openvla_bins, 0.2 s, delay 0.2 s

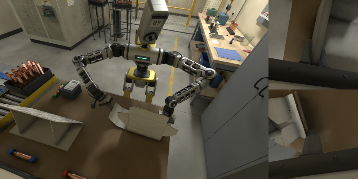R -155 146 910, 54 72 45, -79 24 56, 0. L 193 271 866, -19 92 35, -95 -25 16, 9. Base. Camera 1630, 7 -71 -70

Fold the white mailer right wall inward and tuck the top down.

140 126 121 131 124 133 0 128 128 128 128 128 128 14 128 128 128
